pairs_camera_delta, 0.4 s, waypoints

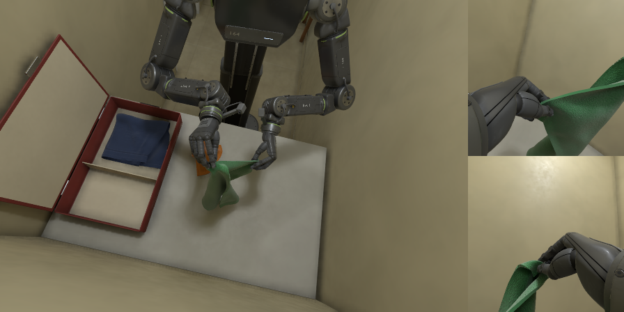R -56 18 590, 13 99 11, -37 15 -92, 1, tips 13 32 105, 19 45 106, 4 46 107, -10 38 102, -23 40 92. L 60 29 751, -73 66 17, -60 -75 28, 0, tips 11 -35 105, 19 -45 106, 2 -43 106, -10 -38 102, -23 -40 92. Base. Camera 1097, 10 -35 -93

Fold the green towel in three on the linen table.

R: position x=-16 y=-8 z=+10 rotation rx=-1.7 ry=+13.1 rz=-0.2 grip=-1 thumb thumb_x=+5 thumb_y=+36 thumb_z=-21 index index_x=-4 index_y=-25 index_z=-13 middle middle_x=+0 middle_y=-13 middle_z=-7 ring ring_x=+0 ring_y=+0 ring_z=+0 little little_x=+0 little_y=+0 little_z=+0 | L: position x=+17 y=-5 z=-24 rotation rx=-2.2 ry=+0.9 rz=-0.9 thumb thumb_x=+8 thumb_y=-39 thumb_z=-23 index index_x=-4 index_y=+23 index_z=-11 middle middle_x=+2 middle_y=+12 middle_z=-7 ring ring_x=+0 ring_y=+0 ring_z=+0 little little_x=+0 little_y=+0 little_z=+0 | base forward=+0 left=+0 turn_left=+0.0
